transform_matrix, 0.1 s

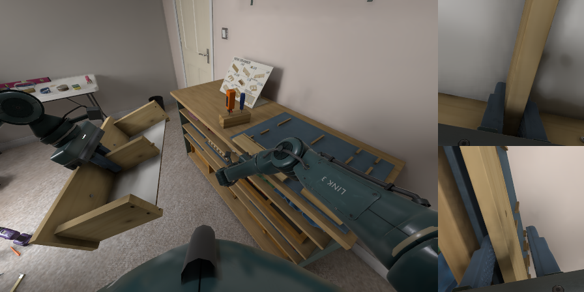R 574 -240 40, 49 -87 -9, 5 -7 100, 37. L 417 258 227, 7 -43 -90, -99 -10 -3, 14. Base. Head -5 42. Camera 113 -7 550, 74 -7 -67, -9 -100 0
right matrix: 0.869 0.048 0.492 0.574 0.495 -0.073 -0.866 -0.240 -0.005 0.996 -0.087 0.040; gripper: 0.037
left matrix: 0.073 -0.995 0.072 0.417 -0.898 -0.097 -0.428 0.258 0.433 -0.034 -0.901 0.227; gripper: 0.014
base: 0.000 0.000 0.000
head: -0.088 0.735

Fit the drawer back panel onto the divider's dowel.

right matrix: 0.869 0.047 0.493 0.575 0.495 -0.074 -0.866 -0.243 -0.004 0.996 -0.088 0.040
left matrix: 0.071 -0.995 0.072 0.416 -0.898 -0.095 -0.430 0.258 0.434 -0.034 -0.900 0.230; gripper: 0.000
head: -0.090 0.735
